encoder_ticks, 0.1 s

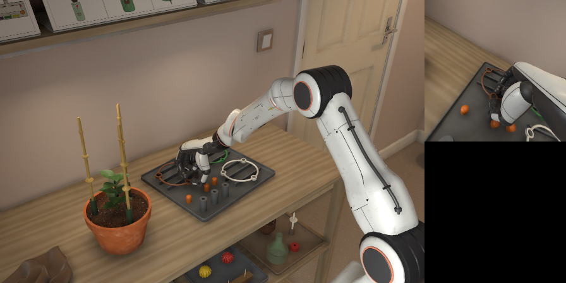R joints 18 46 87 56 30 -76, 780 -102 21, 3 24 -97, 100 3 3, 6, tips 24 45 156, 25 83 157, 9 62 105, -14 57 94, -30 55 84. Torso joints 526. Camera -91 653 887, 61 -60 -52, -70 -71 1
2252,2569,3037,2686,2387,1179,6,24,45,156,25,83,157,9,62,105,-14,57,94,-30,55,84,526

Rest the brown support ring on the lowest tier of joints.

2251,2554,3039,2659,2394,1205,0,25,52,152,26,76,155,9,61,100,-14,57,90,-29,56,80,527
